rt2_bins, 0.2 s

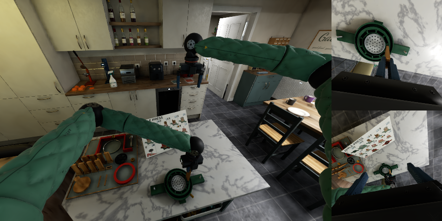R 761 -208 571, 0 0 -100, 0 -100 0, 110. L 490 -185 173, 0 0 -100, 12 -99 0, 9. Base. Camera 155 -14 823, 82 -8 -56, -10 -99 0

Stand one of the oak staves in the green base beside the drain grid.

0 128 128 128 128 128 128 0 128 128 123 128 128 128 255 128 128 128
